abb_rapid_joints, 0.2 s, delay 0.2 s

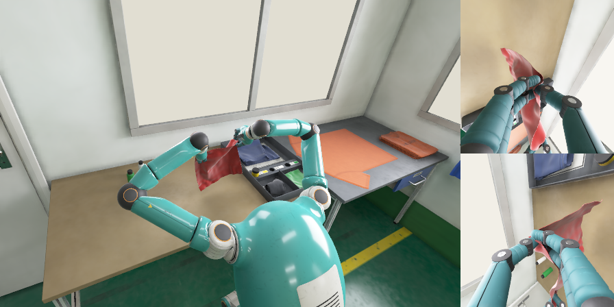R joints 154 62 -70 115 81 -98 -96, 519 -72 1115, 76 1 -65, -65 -1 -76, 0, tips 0 -4 146, 12 -2 144, -12 6 148. L joints 137 81 -57 121 -86 84 73, 507 127 1075, 61 -28 -74, 78 5 62, 0, tips 0 2 145, 12 -4 147, -12 -3 147. Torso joints 302. Base. Camera -362 509 1727, 70 -45 -55, -49 -87 8
T_ROB_R: MoveAbsJ [153.9,62.3,-70.4,115.4,81.4,-98.4,-96.2], vmax, fine, tool0;
T_ROB_R: g_MoveTo 0.0;
T_ROB_R: Set_thumb [0.0,-4.1,145.8];
T_ROB_R: Set_index [11.5,-1.8,144.1];
T_ROB_R: Set_middle [-11.5,5.6,148.1];
T_ROB_L: MoveAbsJ [137.2,80.9,-56.8,120.8,-86.0,84.5,73.3], vmax, fine, tool0;
T_ROB_L: g_MoveTo 0.0;
T_ROB_L: Set_thumb [0.0,2.0,144.8];
T_ROB_L: Set_index [11.5,-3.5,147.4];
T_ROB_L: Set_middle [-11.5,-3.4,146.5];
Set_torso [301.8];
Set_base [0.0,0.0,0.0];

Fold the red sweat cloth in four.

T_ROB_R: MoveAbsJ [153.5,64.0,-69.7,120.1,84.0,-99.4,-93.1], vmax, fine, tool0;
T_ROB_R: Set_thumb [0.0,21.6,129.9];
T_ROB_R: Set_index [11.5,-15.6,136.3];
T_ROB_R: Set_middle [-11.5,-16.8,136.3];
T_ROB_L: MoveAbsJ [143.3,76.4,-59.5,124.9,-92.1,94.9,80.4], vmax, fine, tool0;
T_ROB_L: Set_thumb [0.0,-20.9,129.8];
T_ROB_L: Set_index [11.5,17.1,135.2];
T_ROB_L: Set_middle [-11.5,14.6,136.3];
Set_base [0.0,0.2,0.0];
